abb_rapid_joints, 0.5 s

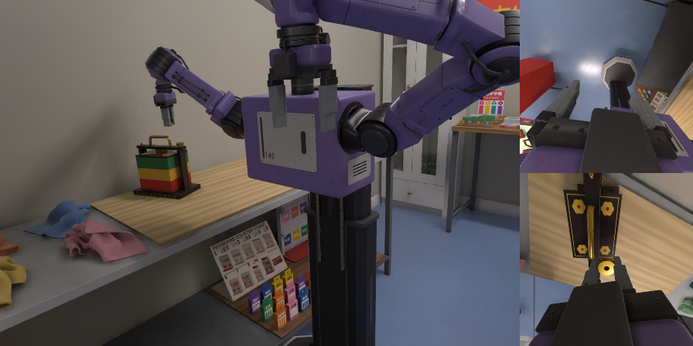R joints 143 35 -111 82 78 -101 -34, 34 -728 306, 0 0 -100, -84 -54 0, 28. L joints 159 59 62 114 4 -135 104, 350 240 409, 0 0 -100, 0 -100 0, 94. Torso joints 732. Base. Camera 846 646 510, -66 -70 -28, -71 70 -8
T_ROB_R: MoveAbsJ [142.8,34.9,-111.4,81.6,78.2,-101.1,-33.7], vmax, fine, tool0;
T_ROB_R: g_MoveTo 28.0;
T_ROB_L: MoveAbsJ [159.0,58.7,61.6,114.5,4.2,-135.3,104.0], vmax, fine, tool0;
T_ROB_L: g_MoveTo 94.0;
Set_torso [731.7];
Set_base [0.0,0.0,0.0];

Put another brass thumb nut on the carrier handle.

T_ROB_R: MoveAbsJ [147.0,39.9,-107.4,66.2,76.1,-104.5,-62.6], vmax, fine, tool0;
T_ROB_R: g_MoveTo 0.4;
Set_base [0.1,0.0,0.0];
